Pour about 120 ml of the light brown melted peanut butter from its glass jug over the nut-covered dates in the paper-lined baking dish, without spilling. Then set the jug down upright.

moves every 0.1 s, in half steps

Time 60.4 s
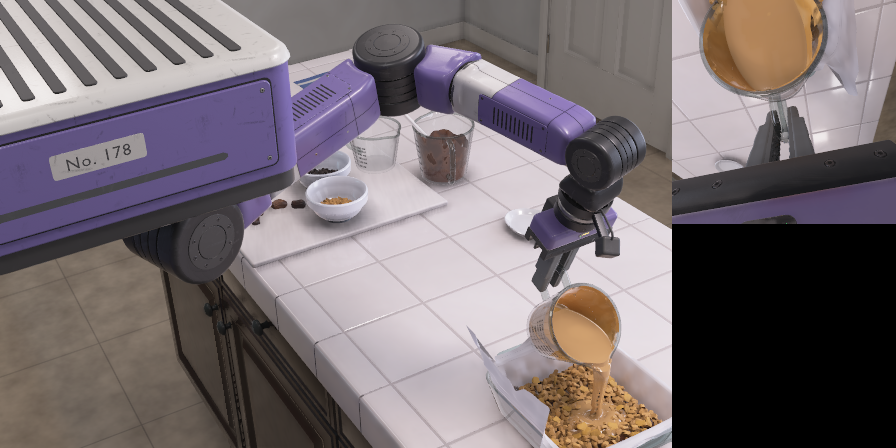C531 R563706540483593533412500453012e511634573

R498494498
hold
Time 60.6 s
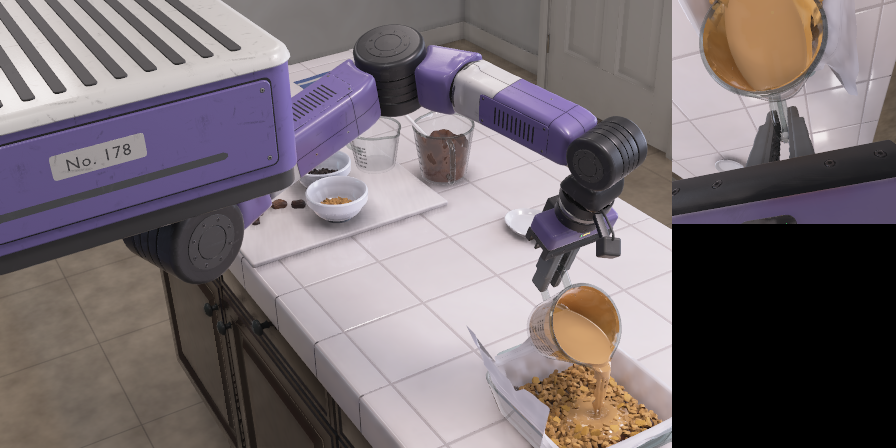C531 R563706540482593533412500453012e511634573

hold
hold
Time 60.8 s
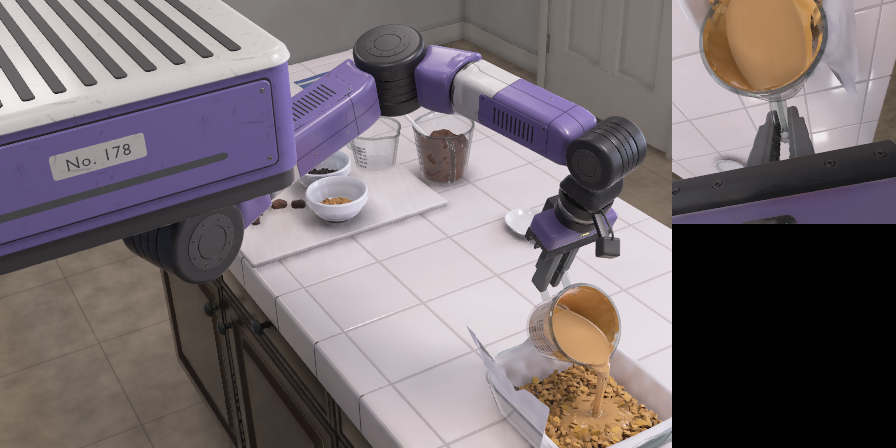C531 R563706540482593533412500453012e511634573

hold
hold
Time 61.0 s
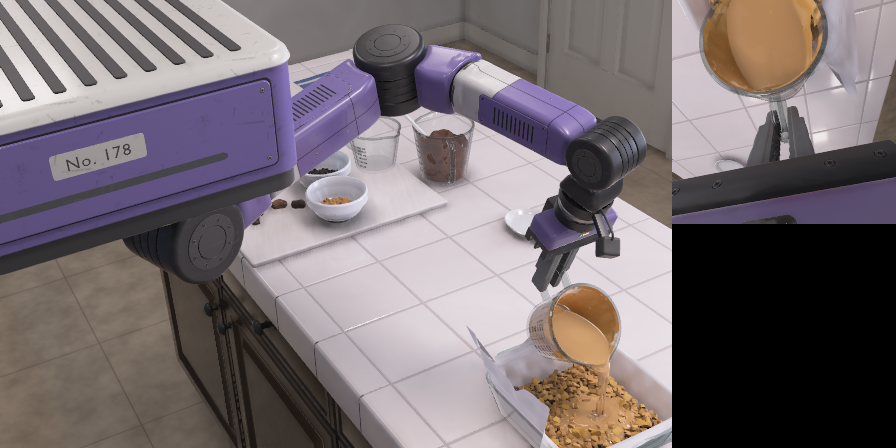C531 R563706540482593533412500453012e511634573

R500492498502500500500
R500492496504500502500
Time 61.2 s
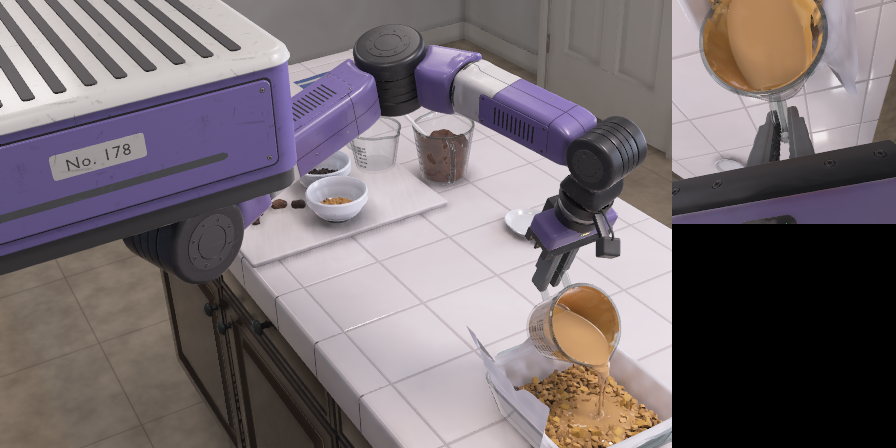C531 R563706540482592534412500453012e512634573

R500492494504500502500
R500492494504500502500e509484483
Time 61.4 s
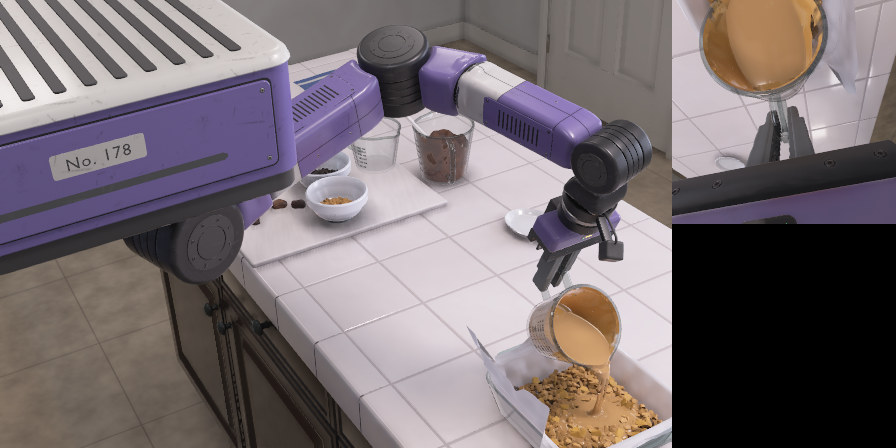C531 R563705539481591536412500453012e513634571

R500492494504500502500e509478479
R500492494504500500500e505478482
